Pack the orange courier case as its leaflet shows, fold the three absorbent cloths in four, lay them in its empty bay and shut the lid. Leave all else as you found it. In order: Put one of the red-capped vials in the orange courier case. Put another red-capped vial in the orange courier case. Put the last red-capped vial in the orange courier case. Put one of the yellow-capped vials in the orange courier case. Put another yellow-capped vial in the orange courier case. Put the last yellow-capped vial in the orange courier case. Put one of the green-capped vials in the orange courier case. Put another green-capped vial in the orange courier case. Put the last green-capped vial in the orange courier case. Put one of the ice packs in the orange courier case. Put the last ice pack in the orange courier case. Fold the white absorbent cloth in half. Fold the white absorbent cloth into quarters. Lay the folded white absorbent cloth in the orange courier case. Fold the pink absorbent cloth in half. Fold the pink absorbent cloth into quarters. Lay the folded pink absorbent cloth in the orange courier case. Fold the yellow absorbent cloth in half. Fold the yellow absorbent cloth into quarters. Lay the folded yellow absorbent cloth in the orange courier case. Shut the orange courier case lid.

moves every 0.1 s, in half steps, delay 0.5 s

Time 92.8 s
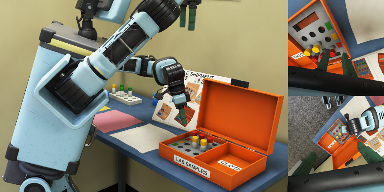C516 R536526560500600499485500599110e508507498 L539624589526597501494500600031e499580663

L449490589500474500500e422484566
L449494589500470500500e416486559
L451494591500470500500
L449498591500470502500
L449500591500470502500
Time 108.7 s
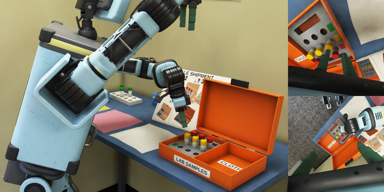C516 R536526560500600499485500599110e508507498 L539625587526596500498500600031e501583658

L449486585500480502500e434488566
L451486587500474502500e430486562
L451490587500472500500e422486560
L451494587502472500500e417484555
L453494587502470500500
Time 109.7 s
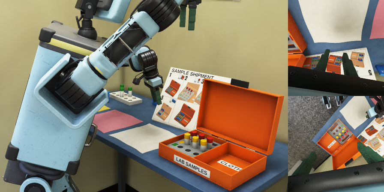C516 R536525560500600500485500599110e508507498 L513617632524596512458500591034e465575694

L455500587500470500500
L455500589500470500500
L457500592500472500500
L461500592500472500500e417474487
L465502592500470500500
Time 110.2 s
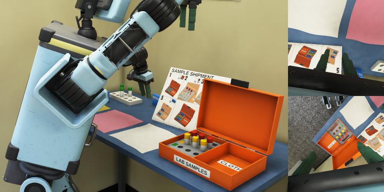C516 R536526560500600499485500599110e508507498 L500617657520597517434500575034e435568702

L471502592500472500500
L472504595502476500500
L476504595502478500500
L480504597500480500500
L484504597500480500500e486500495
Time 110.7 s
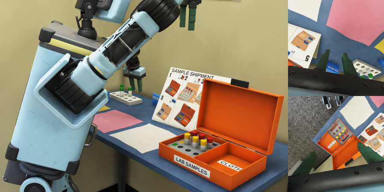C516 R536526560500600499485500599110e509507498 L489618683514597522416500554034e410559700

L486506595500480500500e498508500
L488506597500480500500
L490506598502480500500
L492506596502482500500
L494506596500482500500
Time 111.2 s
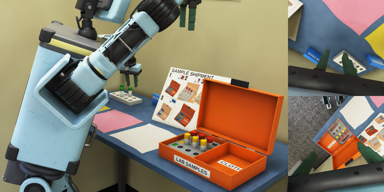C516 R536526560500600500485500599110e508507498 L483619710509597524406500535034e402556697

L494506596500480500500
L494508596502480500500
L495510592502482500500
L495512584502484498500
L496524562502488498500
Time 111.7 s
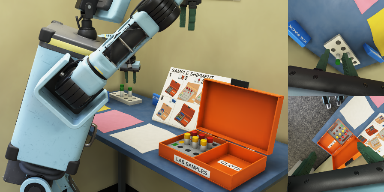C516 R536526560500600499485500599110e508507498 L481620737504597525401500516034e406558699

L498536538500492500500
L501538518
L502532506
L502518500502500500500
hold
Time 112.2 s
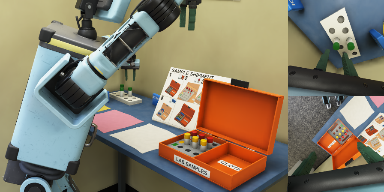C516 R536526560500600499485500599110e508507498 L479624760500597526400500500034e416562701

hold
hold
L500512500
L500526500
L500534500
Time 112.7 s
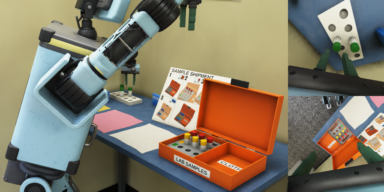C516 R536526560500600499485501599110e508507498 L479631763499596526400500499034e419563702

L500534502
L500532500
L498526500
L498516500
hold
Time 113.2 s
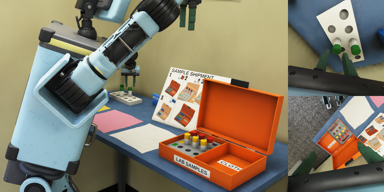C516 R536526560500600499485501599110e508507498 L479636763499596526400500499034e420564702

hold
hold
L502500500500500500479
hold
L500500500
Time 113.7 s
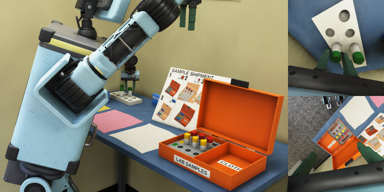C516 R536526560500600499485501599110e508507498 L479642763499596526400500499034e422565702

hold
L500492500
L500476500
L500464500
L498458500
L498450500
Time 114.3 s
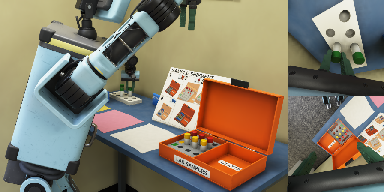C516 R536526560500600499485501599110e508507498 L479642763499596526400500499023e422565702

L500446500
L500438494
L501424486
L502430462500504500500e468494494
L504454430500514500500e458488492
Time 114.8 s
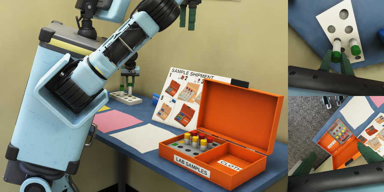C516 R536526560500600499485501599110e508507498 L479631763500596526400500499023e419563702

L505476410500520500500e449484487
L504492402498520500500e455486487
L506498400498520500500
L506500400498520502500
L506500398498520502500
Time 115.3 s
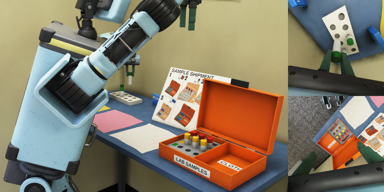C516 R536526560500600499485501599110e509507498 L480614754501596527400500504023e412560700

L506500398498520500500
L508500398498520500500
L510500398498520500500e494502498
L512500401498520500500e502508502
L516500401500520500500
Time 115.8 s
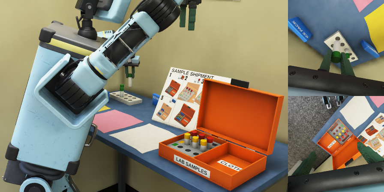C516 R536526560500600499485501599110e508507498 L481613727506596526403500523023e402556697

L522500401500520500500
L524502401498522502500
L530500402498526502500
L534500404500528500500
L538500406500530500500
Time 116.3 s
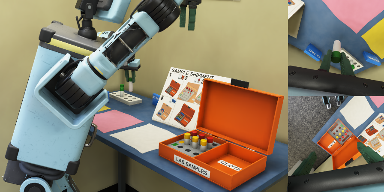C516 R536525560500600499485501599110e508506498 L483612699511596525409500541023e401557697

L541502408498530500500
L545502409498530500500
L549502411500530500500
L551502413500530500500
L551502413500530500500e615526483
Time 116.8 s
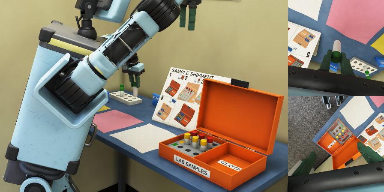C516 R536526560500600499485501599110e508507498 L491612672516596521422500562023e417561702

L551500411500530500500e616520473
L551500411500530500500e610520464
L551502411500530500500e603518458
L549502411500530500500
L549502411500530500500
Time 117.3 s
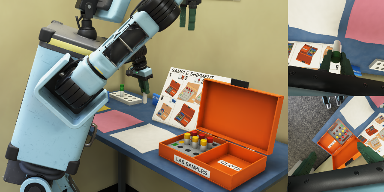C516 R536526560500600499485501599110e508507498 L504613647521597515443500582023e448570700

L549502411500530500500
L547502411498526500500e576502438
L545500411498520500500e572480438
L547500411498516498500e568478434
L545502411500514500500e562492428
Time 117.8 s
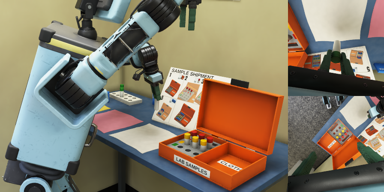C516 R536526560500600499485501599110e508507498 L518613622524597509468499595023e477575687

L545500411500512500500e557498423
L545500411498512500500e549498421
L545502411498512500500
L545500411500512498500
L543502410500512498500
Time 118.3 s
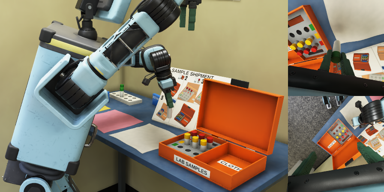C516 R536526560500600499485501599110e508507498 L531614596525597504487499599023e497573668

L543500410498512500500
L543504416498512500500
L538514428498512498500e516496431
L527528446498508498500
L516540467500504500500
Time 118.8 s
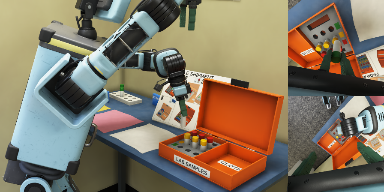C516 R536526560500600499485501599110e508507498 L543614571525597501499499600023e509572644

L509548484
L504552496
L502548498
L502540500e494530500
L500528500
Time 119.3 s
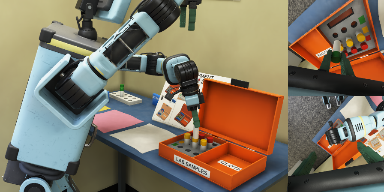C516 R536526560500600499485501599110e508507498 L552621553525597499507500600023e512574627

hold
hold
hold
L500502502498500500500
L500504502
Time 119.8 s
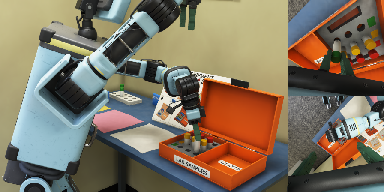C516 R536526560500600499485501599110e508507498 L552631553525597498507500600023e511581626

L500504500498500502500
L500504500
L500506500
L500506500
L500506500
L500506500
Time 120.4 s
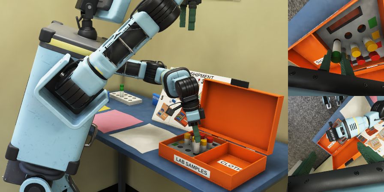C516 R536526560500600499485501599110e508507498 L552632553525597497507501600023e511582627

L500508500
L498508500
hold
L500502500
hold
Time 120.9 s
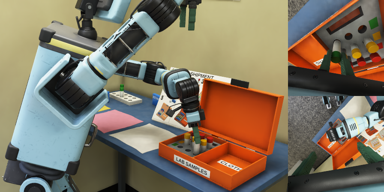C516 R536526560500600499485501599110e508507498 L552634553524597497507501600023e511583627

hold
L500506498
L500514498
L500520500
L500520500
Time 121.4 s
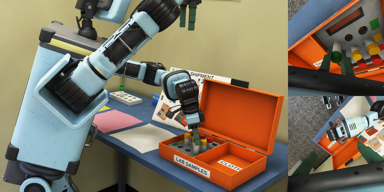C516 R536526560500600499485501599110e508507498 L552635553524597497507501600023e511583627

L500516502
L500514500
hold
hold
hold
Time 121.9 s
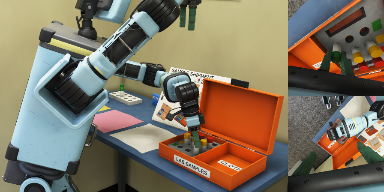C516 R536526560500600499485501599110e508507498 L552638553524597497507501600023e510585626

L500500500500500500510
L500500500500500500508
hold
hold
L500494500
L500482500
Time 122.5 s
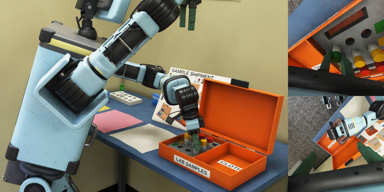C516 R536526560500600499485501599110e508507498 L552641553524597497507501600023e510586626

L500468500
L500460500
L500460500
L500466500
L500478500
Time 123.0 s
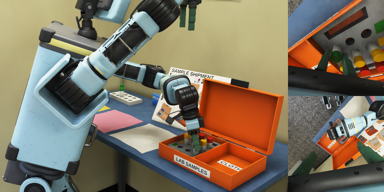C516 R536526560500600499485501599110e508507498 L552639553524597497507501600031e510586626

L500492500
hold
hold
L493498516500498500500
L484494533500496498500e498492534
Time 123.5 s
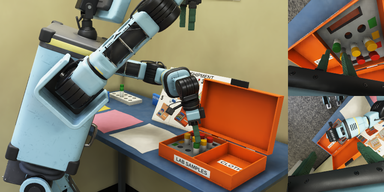C516 R536526560500600499485501599110e508507498 L552630553524597497507501600031e511581627

L475488553502494498500
L466484570502490500500
L459484582500488500500
L455484589500488500500
L455482591500488500500
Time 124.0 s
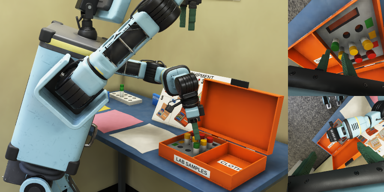C516 R536526560500600500485500599110e509507498 L550629556525597497506501600031e511581631

L455482591500488502500e463490584
L455484591502488502500e457486582
L454484593502488500500e451488581
L455486591502488500500
L452488593500486500503
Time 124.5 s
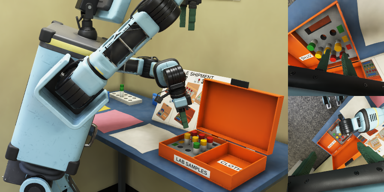C516 R536526560500600500485500599110e509507498 L540624579526596500495501600031e505580653

L452488593500482500500
L452492593502478502500
L453494591502474502500
L453494591500470500500e412482561
L452496593500470500500e405478556
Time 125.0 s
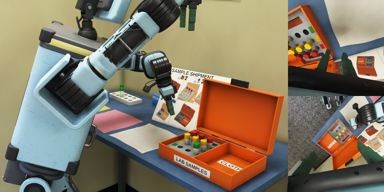C516 R536526560500600500485500599110e508507498 L527620605526596504484501599034e490578675

L450498593500470500500
L448500593500468502500
L451500591500468502500
L453500591500470500500
L451500591500470500500
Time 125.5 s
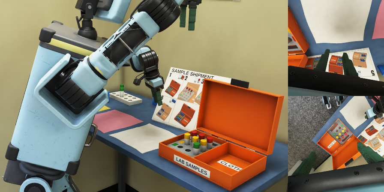C516 R536525560500600500485500599110e508507498 L514618631524596510459500591034e466574693

L450500593500470500500
L452500593500470500500
L452502593500470500500
L454502593502470500500e415476485
L456502594502470502500e425482484
